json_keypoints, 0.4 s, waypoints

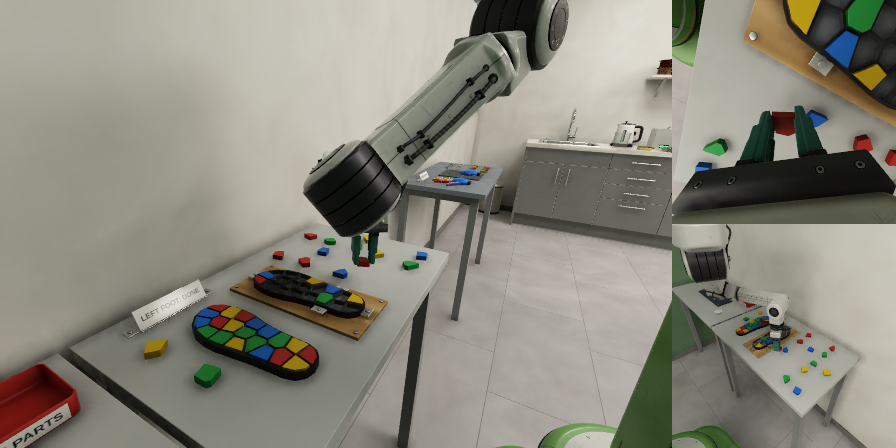R 568 -64 70, 0 0 -100, 86 51 -1, 28. Base. Camera 361 640 414, 35 -88 -33, -92 -38 3
{"arm": {"points": [568.8, -63.8, 189.6, 547.8, -76.8, 69.8, 589.2, -52.0, 69.5]}, "base": [0.0, 0.0, 0.000]}

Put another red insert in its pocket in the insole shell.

{"arm": {"points": [668.6, -0.8, 187.7, 663.7, -10.1, 67.7, 673.4, 8.3, 67.7]}, "base": [0.1, 0.0, 0.000]}
